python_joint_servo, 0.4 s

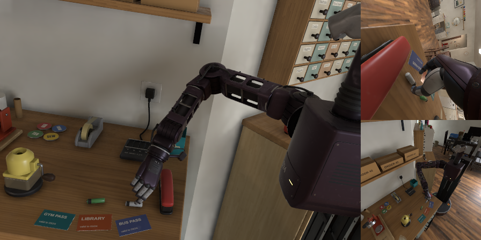R joints 92 43 -117 110 74 -20 -31, 485 -44 39, 46 5 -89, -11 99 0, 23, tips 13 14 104, 13 63 105, 5 37 62, -8 33 55, -18 33 50. Torso joints 691. Camera 394 573 608, 1 -89 -45, -99 -8 14
arm.servo_j([1.602, 0.756, -2.047, 1.925, 1.298, -0.356, -0.547])
arm.gripper.move(0.023)
arm.move_thumb(0.013, 0.014, 0.104)
arm.move_index(0.013, 0.063, 0.105)
arm.move_middle(0.005, 0.037, 0.062)
arm.move_ring(-0.008, 0.033, 0.055)
arm.move_little(-0.018, 0.033, 0.050)
torso.move(0.691)

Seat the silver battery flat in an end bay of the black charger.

arm.servo_j([1.609, 0.750, -2.051, 1.922, 1.318, -0.361, -0.556])
arm.gripper.move(0.015)
arm.move_thumb(0.013, 0.018, 0.104)
arm.move_index(0.013, 0.061, 0.104)
arm.move_ring(-0.008, 0.034, 0.056)
arm.move_little(-0.018, 0.033, 0.049)
